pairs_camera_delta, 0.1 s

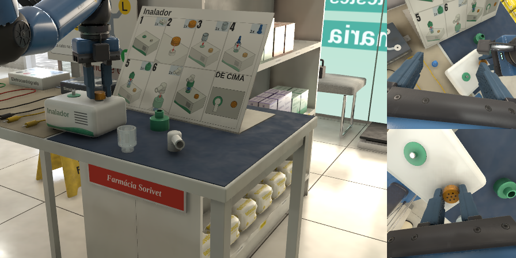R -217 -85 1044, 0 95 32, 87 -16 47, 28. L -312 -259 1121, 66 68 31, 24 20 -95, 94. Camera 349, 0 -95 -32

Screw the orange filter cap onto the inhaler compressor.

R: position x=+0 y=+2 z=+1 rotation rx=+0.0 ry=+22.3 rz=+7.5 grip=-10 | L: position x=+0 y=+0 z=+1
